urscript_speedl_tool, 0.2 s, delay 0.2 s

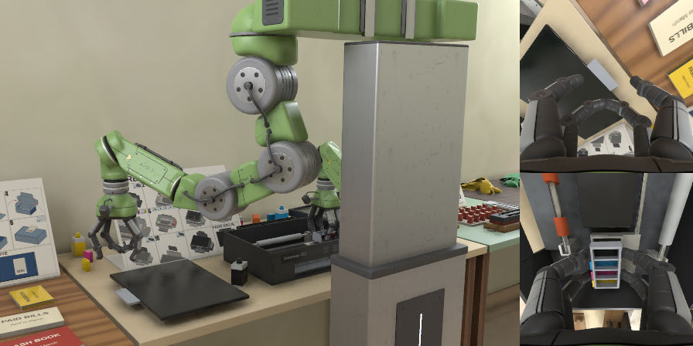R 207 496 1711, -1 100 -1, -57 0 82, 39, tips 18 -27 146, 18 27 146, -18 27 146, -18 -27 146. L -340 424 1302, 0 100 0, -99 0 13, 66, tips 18 41 146, 18 -41 146, -18 -5 139, -18 5 139. Base. Camera 567, 0 17 99, 100 0 0

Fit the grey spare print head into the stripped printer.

speedl(in_tool([-0.003, -0.001, 0.005, 0.00, 0.00, 0.00]), a=5) # right
rq_move(207) # right
set_thumb([0.000, 0.000, 0.000]) # right
set_index([0.000, 0.000, 0.000]) # right
set_middle([0.000, 0.000, 0.000]) # right
set_ring([0.000, 0.000, 0.000]) # right
speedl(in_tool([0.000, 0.000, 0.000, 0.00, 0.00, 0.00]), a=5) # left
rq_move(121) # left
set_thumb([0.000, 0.000, 0.000]) # left
set_index([0.000, 0.000, 0.000]) # left
set_middle([0.000, 0.000, 0.000]) # left
set_ring([0.000, 0.000, 0.000]) # left
set_base([0.000, 0.000, 0.00])
